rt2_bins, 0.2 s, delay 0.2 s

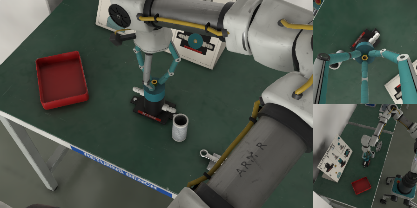R 532 5 126, 0 -1 -100, 98 19 0, 21, tips 0 -17 200, 14 9 200, -15 8 200. Base. Camera 39 -253 845, 50 26 -83, 45 -89 0

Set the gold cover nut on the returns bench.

0 128 128 128 128 128 128 240 128 130 128 126 127 128 130 127 128 128 128 128
